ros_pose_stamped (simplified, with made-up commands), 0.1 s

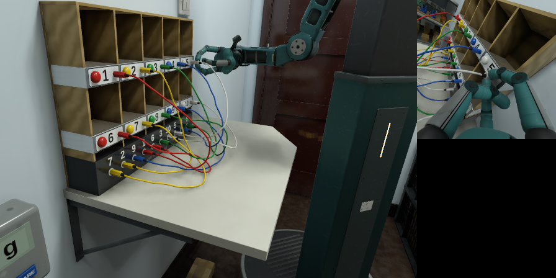R 252 398 264, -27 96 -6, 96 28 8, 19, tips 0 30 106, 11 6 150, -10 6 150. Base. Camera -676 713 353, 87 -34 -35, -35 -94 4
pose: {position: {x: 0.2516, y: 0.3981, z: 0.2642}, orientation: {x: -0.415, y: -0.597, z: -0.437, w: 0.530}}
gripper: {position: 0.0194}
thumb: {thumb_x: 0.0000, thumb_y: 0.0299, thumb_z: 0.1060}
index: {index_x: 0.0110, index_y: 0.0063, index_z: 0.1500}
middle: {middle_x: -0.0099, middle_y: 0.0057, middle_z: 0.1503}
base: {forward: 0.0000, left: 0.0000, turn_left: 0.000}

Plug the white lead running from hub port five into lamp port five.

pose: {position: {x: 0.2600, y: 0.4014, z: 0.2636}, orientation: {x: -0.419, y: -0.594, z: -0.440, w: 0.526}}
gripper: {position: 0.0187}
index: {index_x: -0.0097, index_y: -0.0058, index_z: 0.1353}
middle: {middle_x: 0.0100, middle_y: -0.0056, middle_z: 0.1363}
base: {forward: 0.0001, left: 0.0000, turn_left: 0.000}
